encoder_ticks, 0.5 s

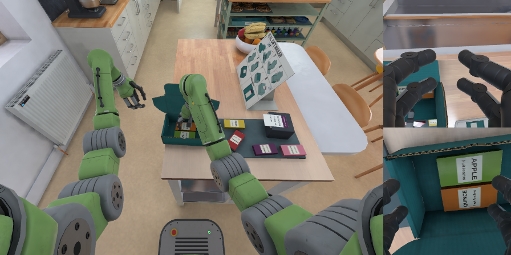R joints -23 18 37 63 113 155 56, 550 -3 109, 4 0 -100, 16 99 1, 101, tips 18 -60 148, 18 57 148, -18 58 148, -18 -57 148. L joints 13 35 31 48 73 -140 -134, 660 255 156, 13 -28 -95, 99 0 13, 23, tips 19 19 146, 18 -20 147, -18 -20 147, -18 20 147. Torso joints 795. Base. Head 0 55. Camera 107 2 731, 57 0 -82, 0 -100 0
1789,2250,2465,2767,3338,3808,2685,101,18,-60,148,18,57,148,-18,58,148,-18,-57,148,2197,2446,2400,2592,2873,457,527,23,19,19,146,18,-20,147,-18,-20,147,-18,20,147,795,0,0,2048,2048,2673

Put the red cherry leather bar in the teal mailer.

1874,2147,2571,2776,3269,3887,2636,89,18,-52,147,18,46,147,-18,48,148,-18,-45,147,2197,2446,2400,2592,2872,457,526,23,19,19,146,18,-20,146,-18,-19,146,-18,20,146,795,0,0,2048,2049,2673
